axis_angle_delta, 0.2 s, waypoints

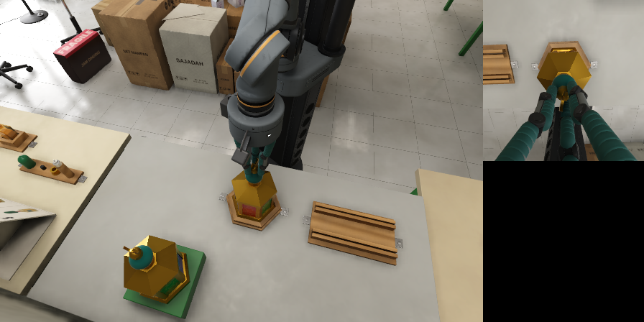R 442 313 213, 0 1 -100, 95 -32 -1, 20. Base. Camera 681 537 718, -37 -42 -83, -73 69 -2

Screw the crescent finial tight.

position: 0.0 0.0 0.0; rotation: -0.02 0.02 -1.00 25.2; gripper: 0.0
